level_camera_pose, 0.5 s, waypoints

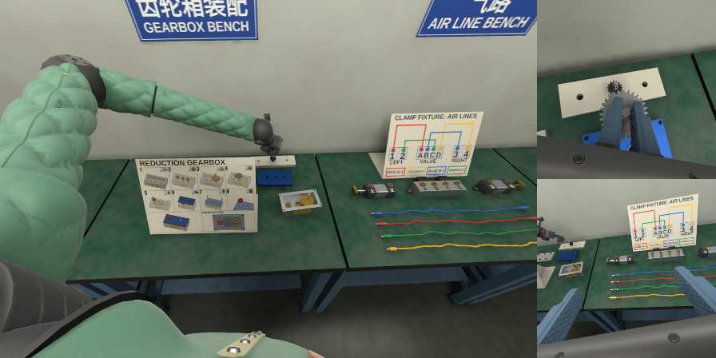R 658 219 107, -17 50 85, 98 -1 20, 110. L 17 611 763, 22 79 57, 93 0 -37, 11. Base. Head 16 47. Camera 1589, 0 74 68, 100 0 0
R664555277483550585598499520110 L504653441522579557593500463011 B500500500 E500500

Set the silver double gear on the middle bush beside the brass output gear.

R664554277483550585598499520110 L520646416524579557592500461000
